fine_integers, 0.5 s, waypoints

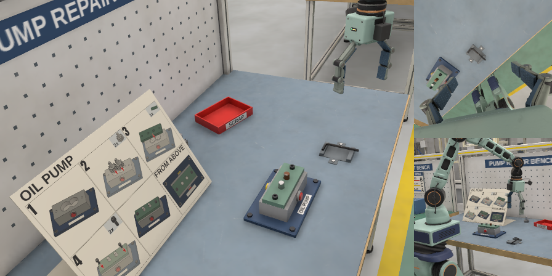R 343 -317 206, -1 9 -100, -53 -85 -7, 138. Base. Camera 194 620 702, 47 -68 -57, -86 -50 -11
34322,-31693,20596,-29378,8408,549,13799,0,0,0

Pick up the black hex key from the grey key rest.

34879,-31734,16997,-23810,17695,2016,9800,-3,1,0
